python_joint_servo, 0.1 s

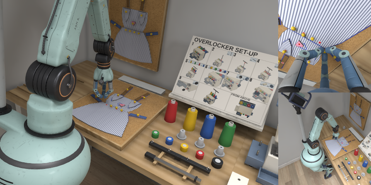R joints -9 15 135 -6 21 -77, 314 49 53, 1 -1 -100, -2 100 -1, 5, tips 0 -10 146, 9 5 146, -10 6 146. Torso joints 262. Base. Camera -525 -574 668, 78 40 -49, 50 -86 9
arm.servo_j([-0.153, 0.263, 2.356, -0.098, 0.373, -1.347])
arm.gripper.move(0.005)
arm.move_thumb(0.000, -0.010, 0.146)
arm.move_index(0.009, 0.005, 0.146)
arm.move_middle(-0.010, 0.006, 0.146)
torso.move(0.262)
base.move(0.000, 0.000, 0.000)

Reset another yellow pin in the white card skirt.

arm.servo_j([-0.160, 0.256, 2.343, -0.290, 0.336, -1.239])
arm.gripper.move(0.000)
arm.move_thumb(0.000, -0.003, 0.143)
arm.move_index(0.000, 0.000, 0.141)
arm.move_middle(-0.001, 0.000, 0.141)
